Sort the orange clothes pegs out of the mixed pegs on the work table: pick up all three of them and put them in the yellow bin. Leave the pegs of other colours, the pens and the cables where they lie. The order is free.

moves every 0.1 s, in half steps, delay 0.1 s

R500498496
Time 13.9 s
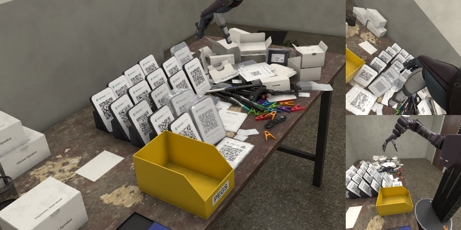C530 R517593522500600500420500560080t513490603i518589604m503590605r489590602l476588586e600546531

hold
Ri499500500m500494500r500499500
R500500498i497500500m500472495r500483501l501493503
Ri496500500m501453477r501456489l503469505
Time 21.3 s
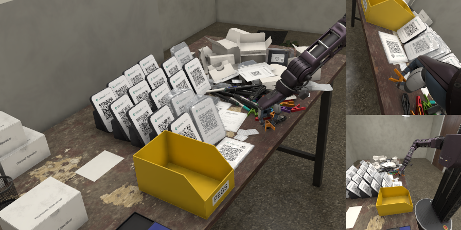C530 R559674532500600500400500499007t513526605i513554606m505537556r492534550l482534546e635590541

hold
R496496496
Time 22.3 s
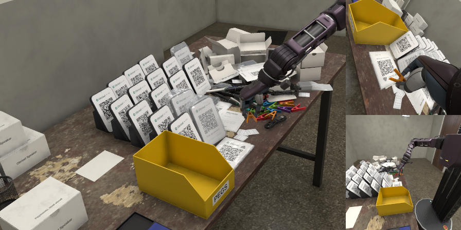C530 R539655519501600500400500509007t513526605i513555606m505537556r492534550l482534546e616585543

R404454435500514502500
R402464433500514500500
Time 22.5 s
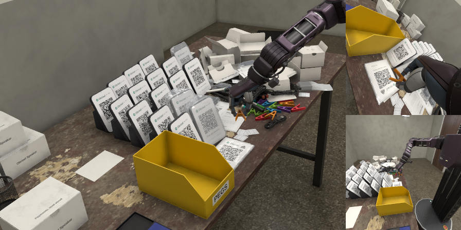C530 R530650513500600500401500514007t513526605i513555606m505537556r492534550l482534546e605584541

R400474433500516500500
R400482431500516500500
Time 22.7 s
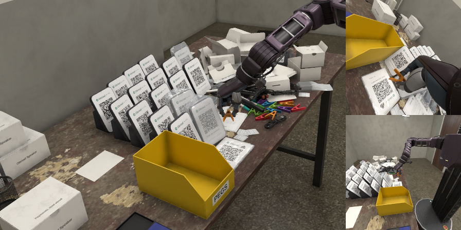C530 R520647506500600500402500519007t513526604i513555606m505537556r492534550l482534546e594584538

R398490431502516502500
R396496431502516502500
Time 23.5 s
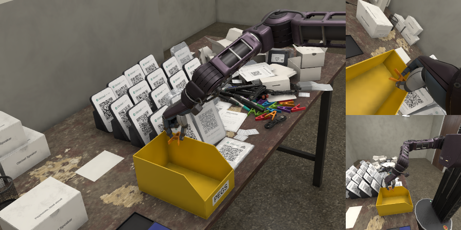C530 R482651481500600500407500536006t513526605i513554606m505537555r492535549l482534545e558592509

R490616493l500501499
R500616500
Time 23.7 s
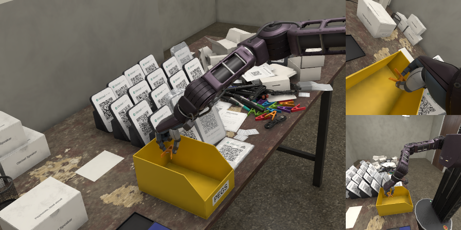C530 R479661480500600500407500536006t513527605i513554606m505538554r492536548l482534544e557599505

R502600502e506572470
R502584500e512572473
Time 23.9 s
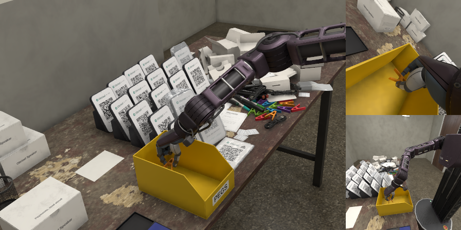C530 R479670480500600500407500536006t513527605i513554606m505538553r492536548l482535543e557602503

R502560500e512558477
R502538500t500508498i501491498e511538485
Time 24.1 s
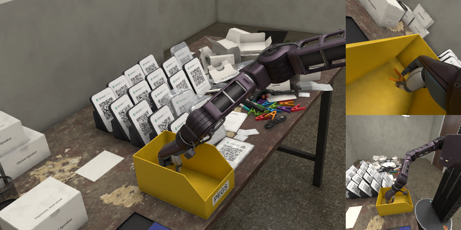C530 R479678480500600500407500536006t513527605i513554606m505538553r492536548l482535543e558609500

R502518500t500503499i500497499
R502508498t500499500i500501500
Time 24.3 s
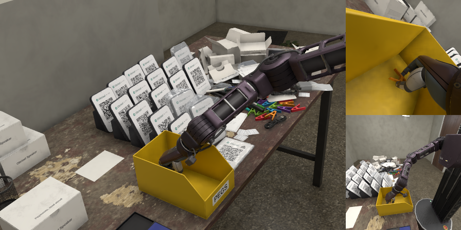C530 R479683480500600500407500536007t513527605i513555606m505538553r492536548l482535543e559614498

Rt500497500i500503500
Rt500495500i500505500
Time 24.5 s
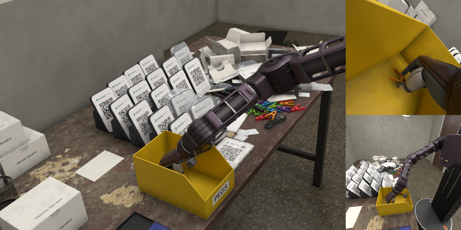C530 R479684480500600500407500536008t513526605i513555606m505538553r492536548l482535543e559614498

Rt500492499i500506499m500499504r500500502l500500502
Rt500495500i500503500m500500505r500500503l500498504
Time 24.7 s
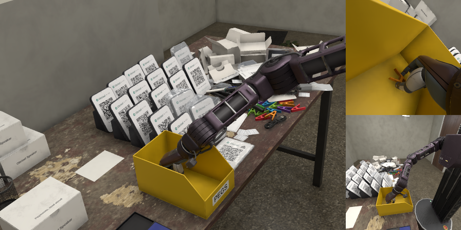C530 R479684480500600500407500536011t513524605i513558606m505538553r492536548l482535543e559615498

Ri500501500m500500505r500499504l500499503
Ri500499500m500500505l501498503
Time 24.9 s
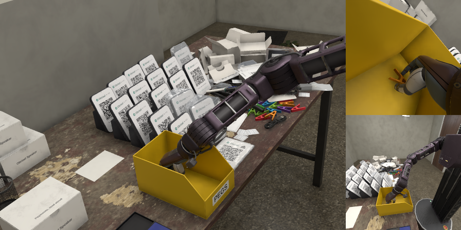C530 R480684480500600500407500536017t513519604i513561606m505537557r492536550l481534546e559615498

Rm500500502r500498504l501499502
Rm500500502l501499502
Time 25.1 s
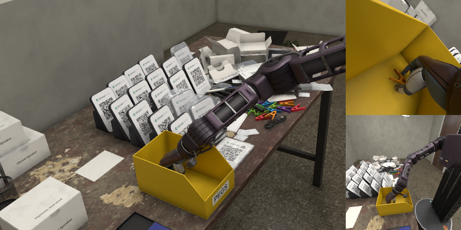C530 R480684480500600500407500536017t513519605i513560606m505537560r492535552l482533547e559615498

Rm500500501r500499503
Rl500500501
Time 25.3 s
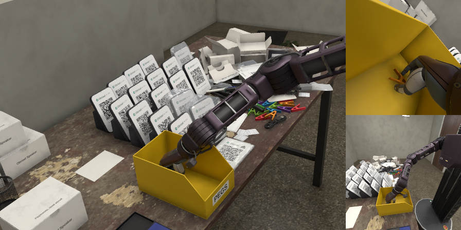C530 R480684480500600500407500536017t513519605i513560606m505537560r492534554l482533548e559615498

Rm500500501l500500501
Rm500500501
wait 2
R502498500
hold
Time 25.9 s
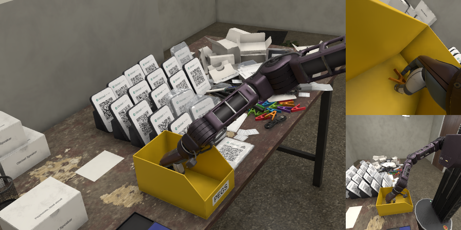C530 R480684480500600500407500536017t513519605i513560606m505537562r492534555l482533550e559614498

hold
hold
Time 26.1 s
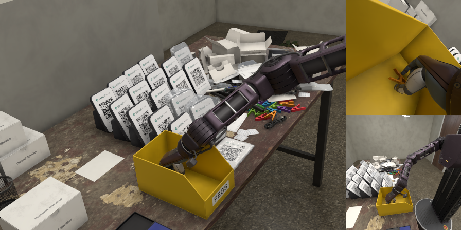C530 R480684480500600500407500536017t513519605i513560606m505537562r492534555l482533550e559614498

R500478498t500506500i500494500
R500452498
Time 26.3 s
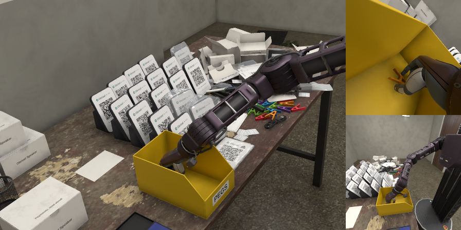C530 R480684480500600500407500536017t513519605i513560606m505537562r492534555l482533550e559614498

R500420498t500506500i500494500
R502400498t500504499i500496499
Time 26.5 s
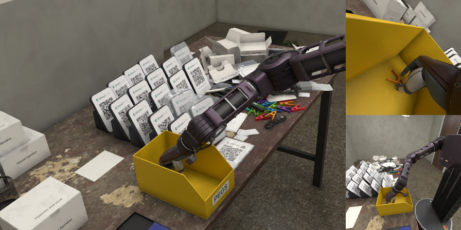C530 R480680480500600500407500536011t513523605i513556606m505537562r492534555l482533550e559612500

R502386498t500509498i501491498m500499498r500500498l500501498
R506384502t499500500i500499500m500499501r500500501l500500501
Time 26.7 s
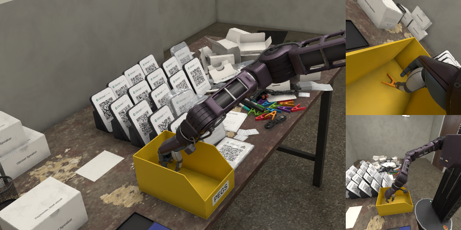C530 R480670480499600500407499536007t513525605i513554605m505537562r492534555l482533550e559607504

R521390515r500500501l500500501
R540402535500502498500r500500501
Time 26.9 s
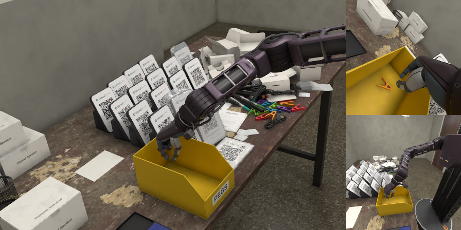C530 R480659480499600500407499536001t513529604i513549604m506536561r492534554l482533549e559601507

R564436555500506498500t500498500
R579466570500512500500i500501500e565462577
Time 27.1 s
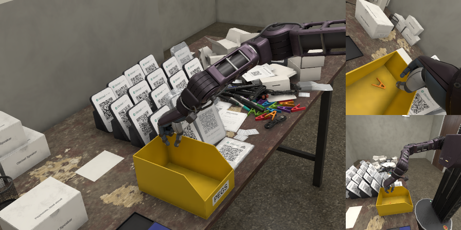C530 R484647485500600500407500537006t512526605i513552605m505536563r492534556l482533550e564593516

R589490578500516500500e571468573
R591498580500518498500e576462567
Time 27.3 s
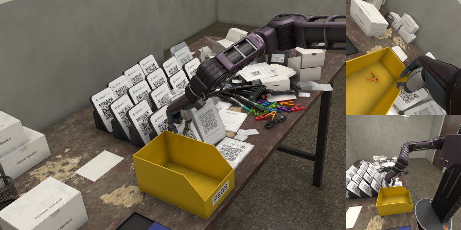C530 R493645492499600500409499541006t512525604i513553605m505536563r492534556l482533550e571589524

R591502578500520498500e578470559
R591502578500520498500
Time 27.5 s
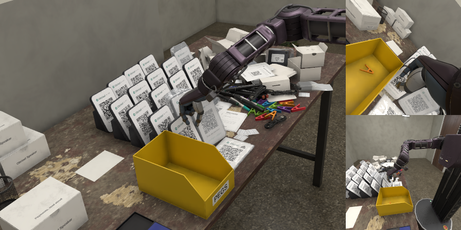C530 R501645500499600500411499546006t512525604i513553605m505536563r492534556l482533550e579586530

R591502578500520498500
R589502578500518498500
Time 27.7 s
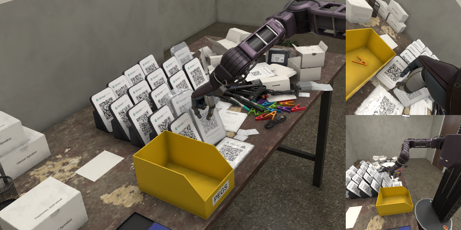C530 R510645508500600500415500552006t512525604i513553605m505536563r492534556l482533550e587585535

R589504576500518500500
R589506578500518500500
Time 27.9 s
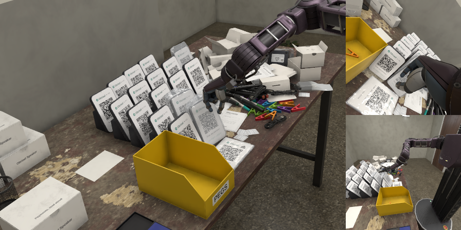C530 R519645516500600500418500557006t512525604i513553605m505536563r492534556l482533550e597585539

R589510578500520498500
R589516576500520498500
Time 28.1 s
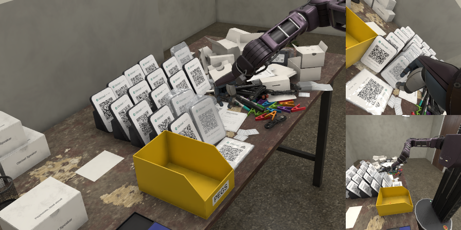C530 R528646524499600500422500562006t512525604i513553605m505536563r492534556l482533550e607585541

R587520576500520498500
R587524576502518500500
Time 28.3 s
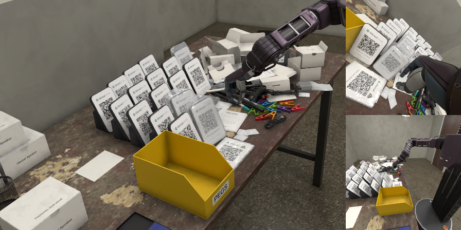C530 R534647529500600500425500567006t512525604i513553605m505536563r492534556l482533550e612586542

R585528574502518500500
R585534574500518500500
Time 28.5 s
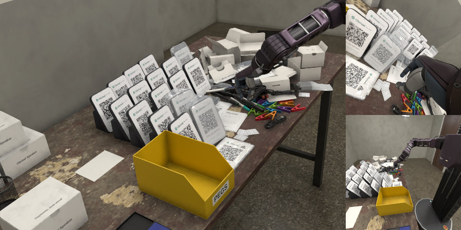C530 R545650539500600500431500572006t512525604i513553605m505536563r492534556l482533550e626587543

R583538574500520500500
R581542572500520498500
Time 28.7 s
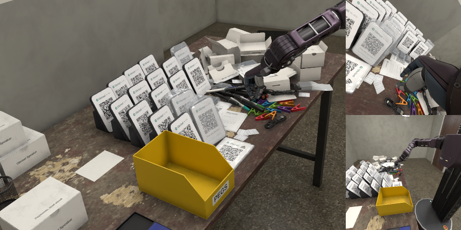C530 R551653544500600500434500575006t512525604i513553605m505536563r492534556l482533550e630587542

R576544567502516498500
R566540559500512500500
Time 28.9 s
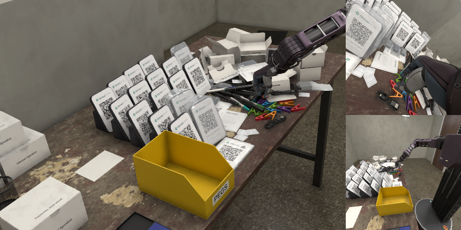C530 R561658554500600500441500580006t512525604i513553605m505536563r492534556l482533550e639589540

R553534546500508500500
R540526535
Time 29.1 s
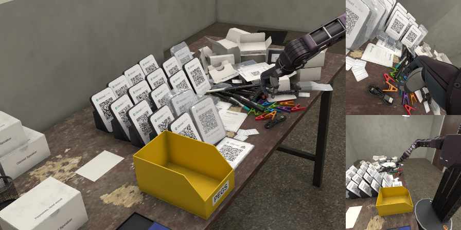C530 R568662559500600500444500583006t512525604i513553605m505536563r492534556l482533550e643589539

R521514517
R510506507
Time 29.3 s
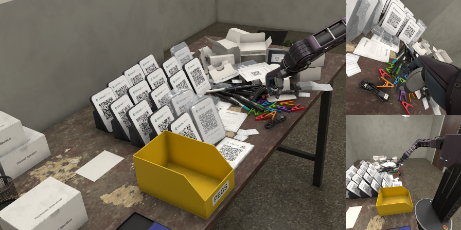C530 R570664562500600500444500583006t512525604i513553605m505536563r492534556l482533550e644589539

hold
hold
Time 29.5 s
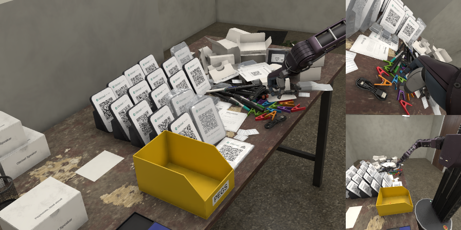C530 R572665563500600500444500583006t512525604i513553605m505536563r492534556l482533550e645589539

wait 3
R496498498
hold
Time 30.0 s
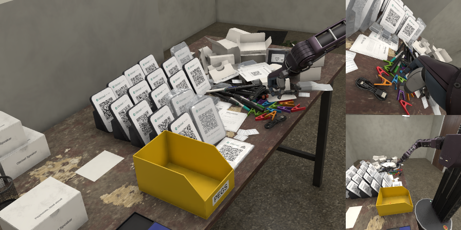C530 R572665563500600500444500583006t512525604i513553605m505536563r492534556l482533550e645589539

hold
hold
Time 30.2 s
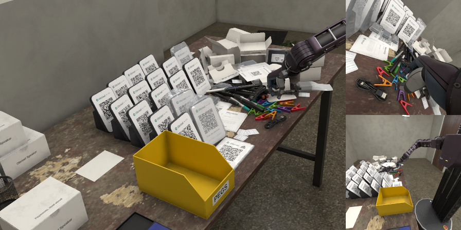C530 R571665563500600500444500583006t512525604i513553605m505536563r492534556l482533550e645589539

R487514491504500502500
R475528486506498504500
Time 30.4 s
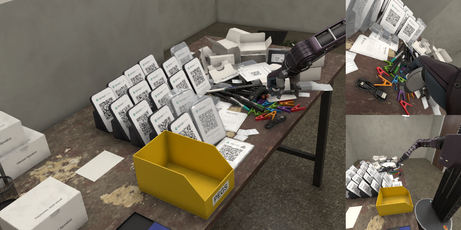C530 R571665563500600501444499583006t512525604i513553605m505536563r492534556l482533550e644590539

R465542482508498505500
R465544484508498505500
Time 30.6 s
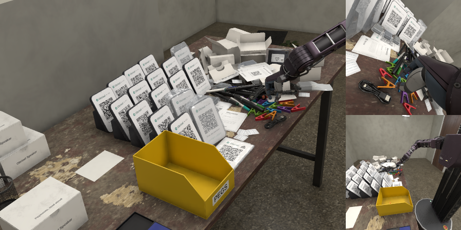C530 R567669561498600503444497583006t512525604i513553605m505536563r492534556l482533550e640592540

R471548484506498504500
R479544489506498504500
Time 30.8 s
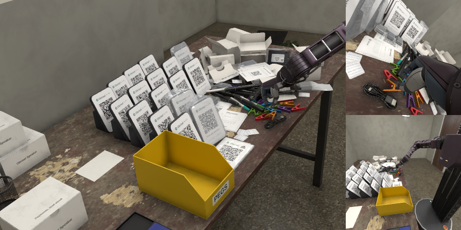C530 R565673560497600505443494582006t512525604i513553605m505536563r492534556l482533550e638594540

R487538491504498504500e490540493
R494532496502498502500e509550487
